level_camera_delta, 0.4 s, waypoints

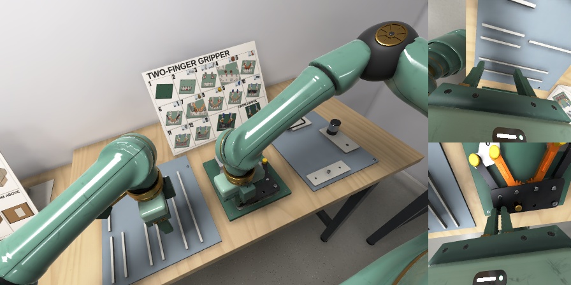R 18 509 271, 0 100 1, 90 0 44, 8. L -165 455 213, -1 100 0, -38 0 92, 64. Base. Camera 556, -7 72 69, 99 10 0

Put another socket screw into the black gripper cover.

R499498500500585501512 L500500500 B500500500
